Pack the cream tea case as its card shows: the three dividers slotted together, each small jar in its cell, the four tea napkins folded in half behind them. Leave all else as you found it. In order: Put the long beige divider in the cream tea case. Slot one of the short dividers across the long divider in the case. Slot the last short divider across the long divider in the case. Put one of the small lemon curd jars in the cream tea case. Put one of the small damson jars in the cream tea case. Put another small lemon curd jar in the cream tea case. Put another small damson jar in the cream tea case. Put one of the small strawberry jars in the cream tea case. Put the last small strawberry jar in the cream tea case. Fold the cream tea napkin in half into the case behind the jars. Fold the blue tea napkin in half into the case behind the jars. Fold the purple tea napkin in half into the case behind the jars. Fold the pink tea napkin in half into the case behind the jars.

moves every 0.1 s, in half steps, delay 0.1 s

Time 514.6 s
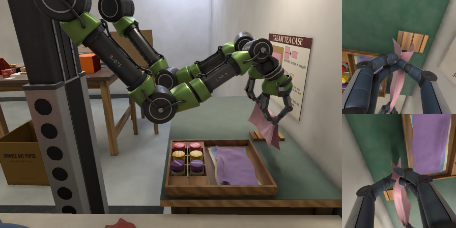C521 R583577432500600499401500513000t500489643i512500645m488502645e487557421 L586575481500600500600500502000t500503642i512489644m488496646e493557505

B501462501
B500468500
B500474500
B500481500
B500487500
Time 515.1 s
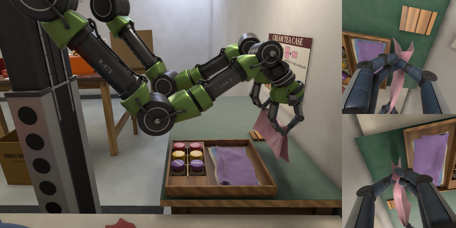C521 R581577413500600499401500513000t500489643i512500645m488502645e486557402 L584575462500600500600500502000t500503642i512489644m488496646e492557486

hold
hold
hold
hold
hold
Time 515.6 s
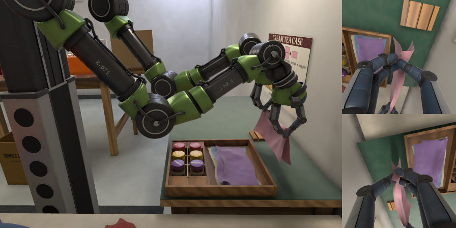C521 R581577410500600499401500513000t500489643i512500645m488502645e485557399 L584575459500600500600500502000t500503642i512489644m488496646e492557483

hold
hold
hold
hold
hold
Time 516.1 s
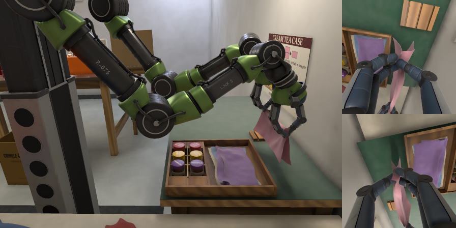C521 R581577410500600499401500513000t500489643i512500645m488502645e485557399 L584575459500600500600500502000t500503642i512489644m488496646e492557483

hold
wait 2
L498502500
R499508496 L499508496
R502518491 L502518491
R507532484 L505532485
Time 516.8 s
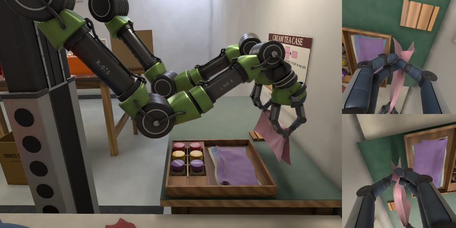C521 R581577410500600499401500513000t500489643i512500645m488502645e485557399 L584575459500600499600500502000t500503642i512489644m488496646e492557483

R510542478 L508544480
R511552473 L509552476
R508554472 L505558476
R499554474500502500500 L495556478
R485550479 L484552483
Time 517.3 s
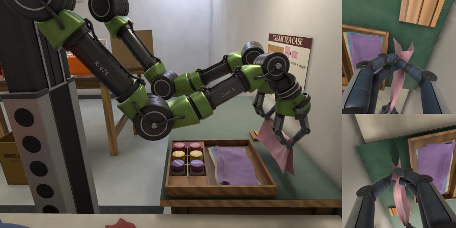C521 R584586406500600499401500513000t500489643i512500645m488502645e484558397 L586584455499600500600501502000t500503642i512489644m488496646e491557481

R470542486 L469544488
R460532492500500498500 L458534493
R454524495 L451526498
R451520500 L447522501
R449518501 L447518503
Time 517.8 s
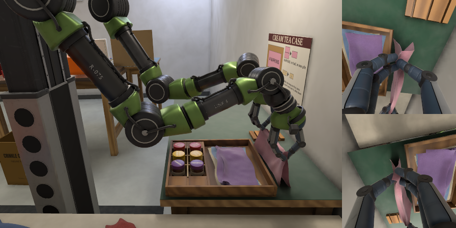C521 R578593403500600499401500514000t500489643i512500645m488502645e478562395 L581592453500600500600500502000t500503642i512489644m488496646e485561482

R447518503 L447518503
R447516503 L446518503
R447516503 L445518501
R447516503 L445518501
R447516503 L446518503
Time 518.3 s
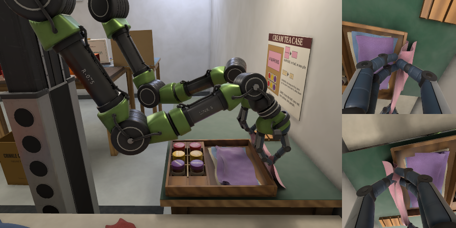C521 R568597403500600499401501514000t500489643i512500645m488502645e467567394 L569595453500600499600500502000t500503642i512489644m488496646e474566485

R449518503 L447518503
R449518503 L447520503
R453518502 L451520502
R457518501 L455520501
R459518500 L460520502
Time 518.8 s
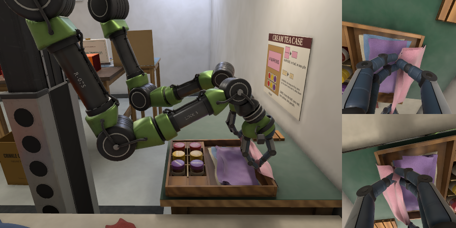C521 R559600404500600499401501513000t500489643i512500645m488502645e459570394 L560599454500600499600500502000t500503642i512489644m488496646e467569487

R462518502 L462520502
R464518502 L464520502
R464518502 L464520502
R465518501 L464522502
R465520501 L464522502
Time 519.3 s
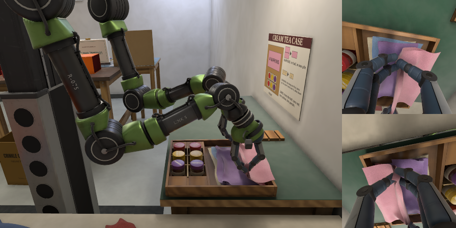C521 R552603404500600499401500514000t500489643i512500645m488502645e452572393 L553602454500600499600500502000t500503642i512489644m488496646e460571489

R468520503 L465522501
R466520503 L466524503
R466520503 L466524503
R465520501 L465522501
R469518500 L467520501
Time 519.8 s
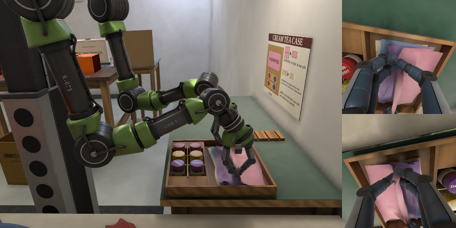C521 R545607404500600499401500514000t500489643i512500645m488502645e445573392 L546607454500600500600500502000t500503642i512489644m488496646e454573492

R473516500 L472518502
L482512502
hold
hold
L498502500
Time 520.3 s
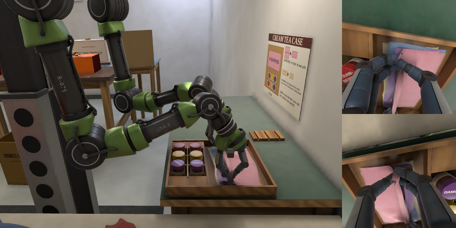C521 R541609404500600499401500514000t500489643i512500645m488502645e441574391 L542609454500600500600500502000t500503642i512489644m488496646e450574494

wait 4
R498502502 L498502502
hold
hold
hold
Li500507497
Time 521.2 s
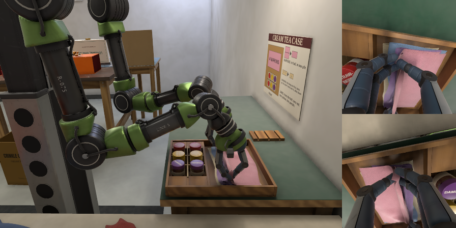C521 R541610405500600499401500514000t500489643i512500645m488502645e441574391 L542610455500600499600500502000t500503642i512489643m488496646e449574494

Rt500511495i500493496m500493496 Lt500493496i500504499m500509495
Rt500500499i500508500m500507500 Lt500506501i500497501m500496499
Rt500492502i500517501m500516501 Lt500516503i500492503m500487500
Rt500490502i500519501m500517501 Lt500518504i500491503m500485501
L498500500m500487501
Rt500496501i500506501m500505501 Lt500505501i500497501m500494501
hold
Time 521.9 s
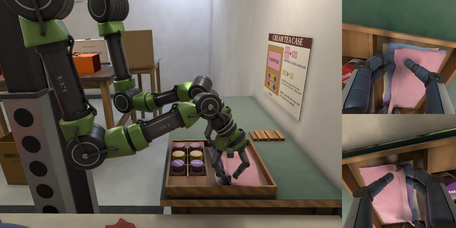C521 R541610405500600499401500514021t500480645i512519646m488519646e441574391 L542610455500600500600500502022t500521646i512481646m488481646e449574494

hold
Lm500501500
R496500501
R490500502 L492500502
R482498502 L488498501
R476496503 L482496502
R474492501 L482492502
R476488501 L482490502
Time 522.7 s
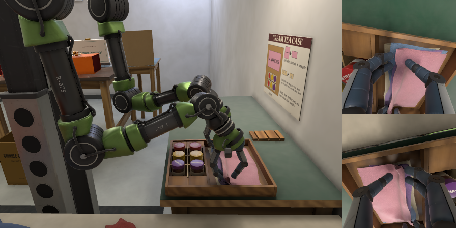C521 R539609405500600499401500514023t500479646i512519647m488519647e439574391 L540609455500600499600500502023t500521646i512481647m488481647e448574494

R478486501 L484486501
R482484502 L486482501
R484480501 L490480500
R490478502 L492478500
R494476501 L494476501
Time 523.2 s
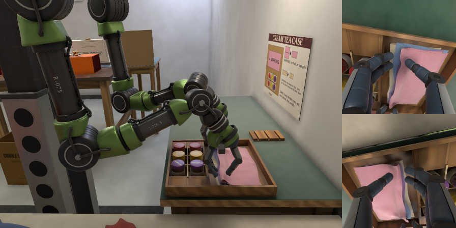C521 R535606405500600499401500514023t500479646i512519647m488519647e436574390 L538606455500600499600500502023t500521646i512481647m488481647e447574495

R496476501 L496478501
R496480501 L498480500
R498486500
L498494500
hold
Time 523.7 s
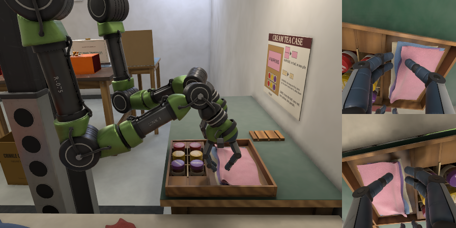C521 R534601405500600499401500514023t500479646i512519647m488519647e437574390 L537602455500600499600500502023t500521646i512481647m488481647e448574495

hold
hold
R498492500t500492500i500508500m500508500 L498492500t500508500i500492500m500491500
R498482498t500489500i500512500m500512500 L498482500t500511500i500488500m500488500
R498468498t500490500 L498468502t500510500
R496456499 L497454503
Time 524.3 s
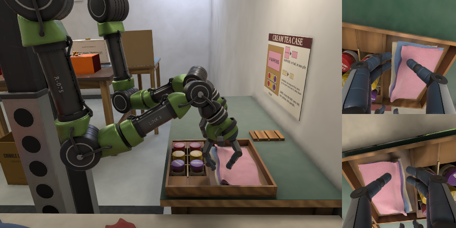C521 R534600405500600499401500514034t500473646i512525647m488525647e437574390 L537600455500600499600500502034t500527646i512475647m488475647e448574494

R496440499 L497440505
R496428499 L497428505
R498420498 L497420505
R498416498 L495418505
R496416499 L495416505
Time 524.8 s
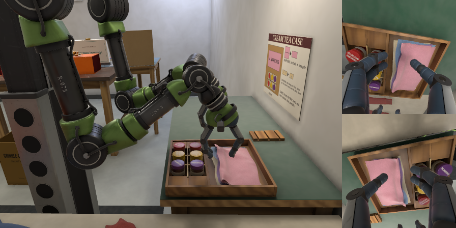C521 R534588405501600499401501514046t500468646i512531647m488531647e442574391 L537588456500600499600500502046t500532646i512469647m488469647e452573492

R496418499 L495420505
R496426499 L497426505
R495436497 L497436505
R496452499 L497450503
R498464498 L497464503
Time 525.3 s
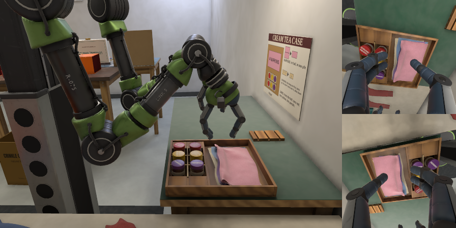C521 R533573404500600499401501514046t500468646i512531647m488531647e450572393 L536573457500600499600500502046t500532646i512469647m488469647e459572489

L496480501
R498490500
hold
L498500500
hold
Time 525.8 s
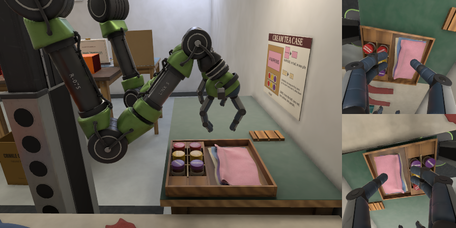C521 R533568404500600499401500514046t500468646i512531647m488531647e454572394 L536568457500600500600500502046t500532646i512469647m488469647e462571487

hold
R492498500500502500500t500492500i500508500m500508500 L493498504t500508500i500492500m500492500
R485494497t500484500i500516500m500516500 L485494507t500516500i500484500m500483500
R474488495500504500500t500477500i500523500m500524500 L476488511500498500500t500524500i500477500m500476500
R466482495500506500500t500474500i500527500m500526500 L466482513500496500500t500527500i500473500m500473500
R458478495500506500500t500473499i500523500m500528499 L459478517500494500500t500527499i500472499m500473499
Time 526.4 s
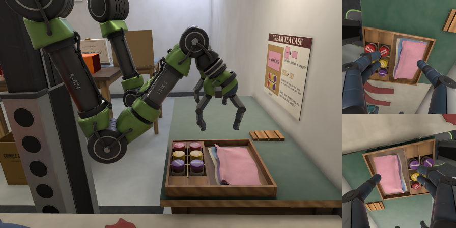C521 R530566404500600499401500515091t500446646i512553648m488553648e453572394 L533566458500600499600500503091t500555646i512447648m488446647e461571487

R454476493500508500500t500479499i500520499m500516500 L453476520500494500500t500516500i500484500m500484500
R451476492i500513499m500511499 L453476520500494500500t500509500i500489499m500490499
R456478493500506500500m500505499 L457478519500494500500t500505500m500495500
R464482493500506500500i500502500 L464482516
R474488495 L474488512i500499500
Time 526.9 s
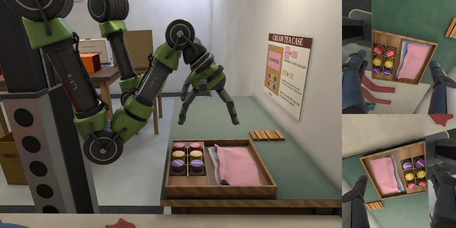C521 R522561402500600499402501520126t500425645i512575646m488573647e450572394 L525561462500600499600500507126t500575646i512427647m488426647e458572489

R483494497m500501500 L483494508
hold
hold
R498500500
hold
hold
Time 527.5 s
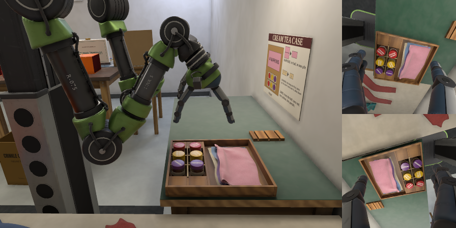C521 R520560402500600499402500521126t500425645i512574647m488574646e450572394 L523560463500600499600500508126t500575646i512426647m488426647e458572489

hold
hold
hold
hold
hold
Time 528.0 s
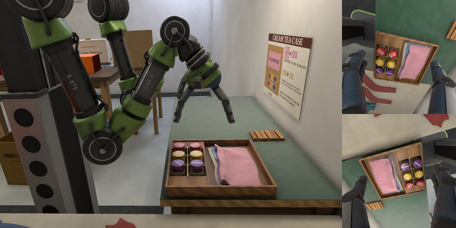C521 R520560402500600499402500521126t500425645i512574647m488574646e450572394 L523560463500600499600500508126t500575646i512426647m488426647e458572489

hold
hold
hold
hold
hold
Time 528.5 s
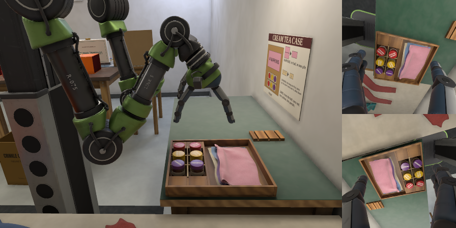C521 R520560402500600499402500521126t500425645i512574647m488574646e450572394 L523560463500600499600500508126t500575646i512426647m488426647e458572489

done
